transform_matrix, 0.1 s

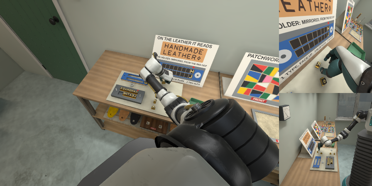R 394 -557 65, 15 -12 -98, -63 -78 0, 15, tips 15 25 124, 15 68 125, 6 43 74, -10 40 66, -21 39 60. Base. Head -38 55. Camera 48 -50 739, 45 -36 -82, -62 -78 0
matrix: 0.765 -0.626 0.150 0.394 -0.616 -0.779 -0.117 -0.557 0.190 -0.003 -0.982 0.065; gripper: 0.015; thumb: 0.015 0.025 0.124; index: 0.015 0.068 0.125; middle: 0.006 0.043 0.074; ring: -0.010 0.040 0.066; little: -0.021 0.039 0.060
base: 0.000 0.000 0.000
head: -0.671 0.956

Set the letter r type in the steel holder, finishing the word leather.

matrix: 0.766 -0.625 0.149 0.396 -0.614 -0.781 -0.117 -0.559 0.190 -0.002 -0.982 0.063; thumb: 0.015 0.026 0.124; index: 0.015 0.067 0.125; ring: -0.010 0.040 0.065
